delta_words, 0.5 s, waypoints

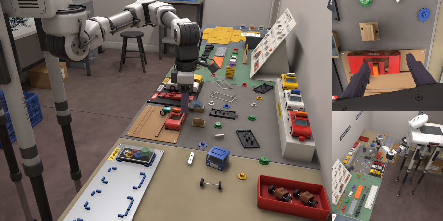R 64 429 848, 1 100 1, -7 1 -100, 65. Base. Camera 1322, 0 47 88, 100 -1 0

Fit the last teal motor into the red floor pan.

R left 62 down 32 away 97 cw 13 tipleft 1 B500500500
